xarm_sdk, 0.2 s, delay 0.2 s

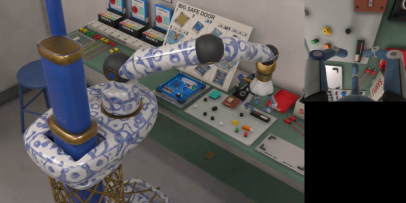R 477 -348 50, -1 1 -100, 92 -39 -1, 41, tips 0 -29 132, 24 14 133, -25 14 133. Base. Camera -719 -900 1061, 57 54 -61, 68 -73 -2
arm.set_servo_cartesian([476.7, -347.7, 50.4, -179.3, -0.3, 66.8])
arm.set_gripper_position(244)
arm.move_thumb(0.0, -28.6, 132.4)
arm.move_index(24.5, 14.1, 132.8)
arm.move_middle(-24.5, 14.0, 132.9)
base.move(0.0, 0.0, 0.0)

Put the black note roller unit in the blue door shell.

arm.set_servo_cartesian([491.8, -388.2, 22.2, -180.0, 0.5, 60.4])
arm.move_thumb(0.0, -27.7, 132.5)
arm.move_index(24.0, 13.6, 132.8)
arm.move_middle(-24.6, 14.1, 132.8)
